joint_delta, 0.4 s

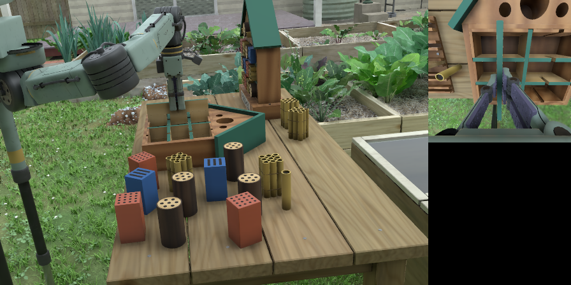R joints 47 100 -74 119 106 -99 -105, 618 98 125, 0 0 -100, 0 -100 0, 8. Torso joints 618. Base. Camera 638 -1190 505, 6 93 -37, 99 -9 -7

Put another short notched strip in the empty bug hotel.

R505489473514478522502492 B500500500
